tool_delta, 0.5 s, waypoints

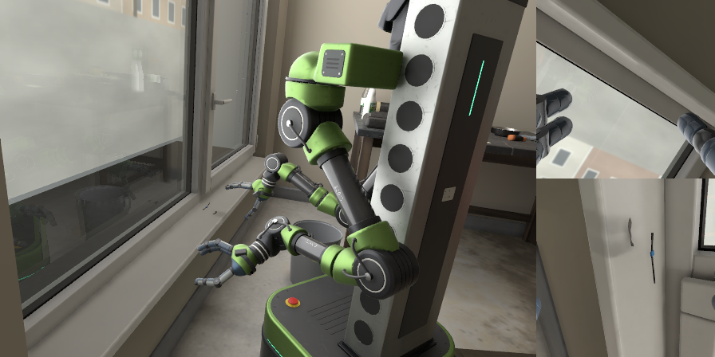R -70 534 1374, -79 59 17, -58 -81 12, 126, tips 0 -75 146, 12 74 147, -12 74 147. L -131 532 865, -96 26 4, 9 46 -89, 80, tips 0 49 146, 12 -48 147, -12 -48 147. Camera 967, 3 29 96, 100 -10 0

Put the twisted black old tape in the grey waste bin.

R480491575511506496500i500500500m500500500 L501500500t500500500i500500500m500500500
